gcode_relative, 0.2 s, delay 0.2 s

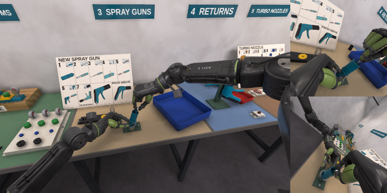R 537 -71 913, 10 29 -95, 6 95 29, 0, tips 15 38 124, 16 55 125, 7 45 63, -10 43 56, -22 41 51. L 533 -15 834, 1 -89 -45, -100 0 -2, 4, tips 15 -33 124, 15 -60 126, 7 -43 75, -10 -40 66, -21 -39 60. Base. Head -11 35. Camera 109 -17 1283, 80 -16 -58, -20 -98 0

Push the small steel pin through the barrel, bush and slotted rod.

T1 G91 G1 X0.1 Y0.7 Z0.6 A0.0 B0.0 C0.0 S0.4
T2 G91 G1 X0.0 Y0.0 Z0.0 A0.0 B0.0 C0.0 S4.1
